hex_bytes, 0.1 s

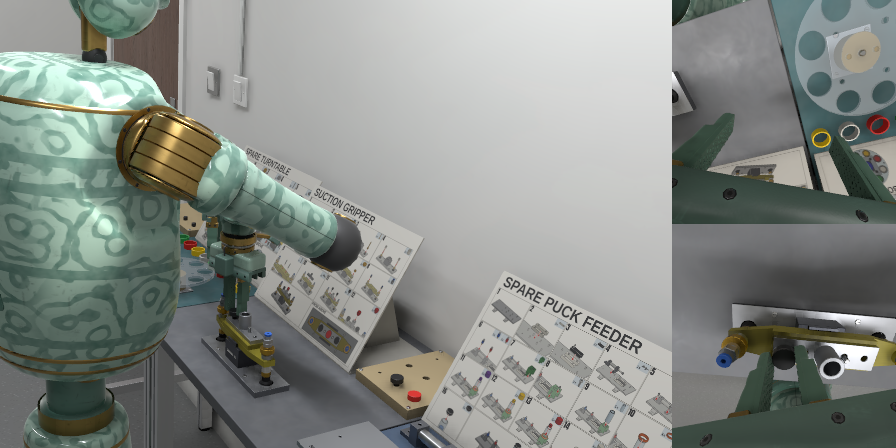R -152 635 1459, 0 100 1, 76 1 -65, 23. L -229 595 1699, 0 100 0, -5 0 100, 100. Base. Camera 741, 2 30 96, 100 -7 0

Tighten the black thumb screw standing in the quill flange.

8087F98028008079FAFEC80080080080080080016D800800800
